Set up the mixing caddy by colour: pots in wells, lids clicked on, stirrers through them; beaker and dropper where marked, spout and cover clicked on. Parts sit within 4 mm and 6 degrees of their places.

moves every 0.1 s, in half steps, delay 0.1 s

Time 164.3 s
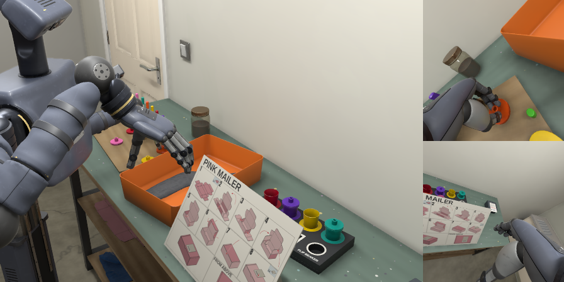C526 R469615459500600500600500499096t515488623i521606624m504606625r487607622l472604602e406610402 L444716678500600500414500448007t515466624i524445625m506444625r490460563l479461557e361675618

hold
Lr500500497
Lr500500497l500500498
hold
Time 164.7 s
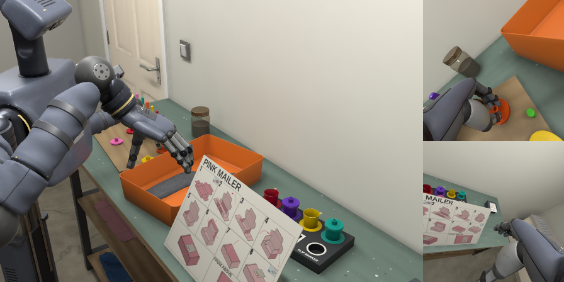C526 R469615459500600500600500499096t515488623i521606624m504606625r487607622l472604602e406610402 L444716678500600500414500448007t515466624i524445625m506444625r491460560l480460555e361675618

L500496500r499499497l500500498
L500474500500502500500
L503448499500506500500
L507422494500512500500m500506498r500499499l500499499
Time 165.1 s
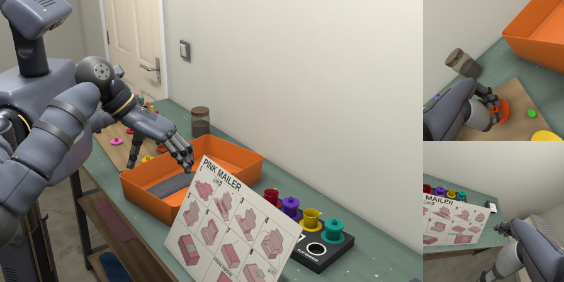C526 R469615459500600500600500499096t515488623i521606624m504606625r487607622l472604602e406610402 L445712678500600500414500449007t515466624i524445625m506444625r490459557l479460552e360675619

L514406488500518500500
L529404473500522500500
L546416459500524500500t501488497m499506497r500499499l500499499
L561442444499524502500t501487496i498506498m499507496
